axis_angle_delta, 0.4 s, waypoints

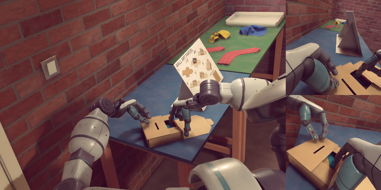R 783 85 54, -3 29 -96, 96 28 5, 70, tips 21 -4 153, 21 119 155, 9 54 92. L 866 219 79, -18 -64 -75, -93 35 -7, 9, tips 21 -43 153, 30 -73 154, 6 -73 155. Base. Camera -302 390 847, 87 -13 -47, -22 -97 -13

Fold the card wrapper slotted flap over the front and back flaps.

right position: -0.4 -1.1 -0.6; rotation: -0.86 0.11 0.50 5.8; thumb: 0.0 0.0 0.0; index: 0.0 0.0 0.0; middle: 0.0 0.0 0.0
left position: -0.3 0.1 -1.7; rotation: 0.10 0.99 -0.11 1.0; gripper: 0.9; thumb: 0.0 0.0 0.0; index: 0.0 -0.1 0.0; middle: -0.1 0.0 0.1
base: 0.0 0.0 0.0
